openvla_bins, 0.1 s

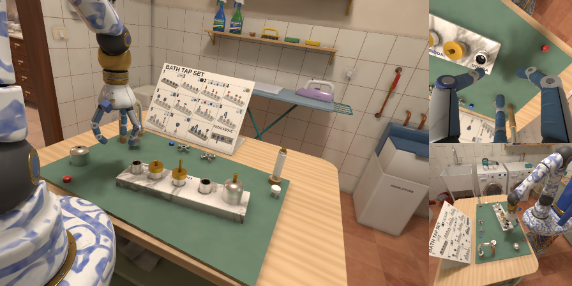R -261 -17 654, -12 90 43, -91 -27 32, 63, tips 0 -40 146, 34 20 147, -34 20 147. Base. Camera 440, 13 -89 -44

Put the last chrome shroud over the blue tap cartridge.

108 125 133 129 126 127 114 128 128 128 128 128 128 128 128 128 128 128 128
